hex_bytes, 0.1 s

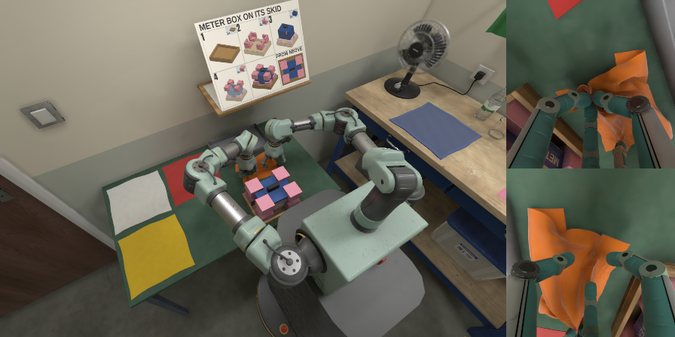R 92 943 727, -2 100 4, 11 4 -99, 47, tips 0 -32 147, 27 16 147, -27 16 147. L -37 942 658, -4 100 5, -46 -6 89, 2, tips 0 12 145, 6 -4 143, -7 -4 143. Base. Camera 993, 0 81 59, 100 0 0

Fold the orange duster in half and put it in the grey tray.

8077FA8047F6805827AA6800800800800800800800800800800800800800800800E0E800800800800800800800800800800800800
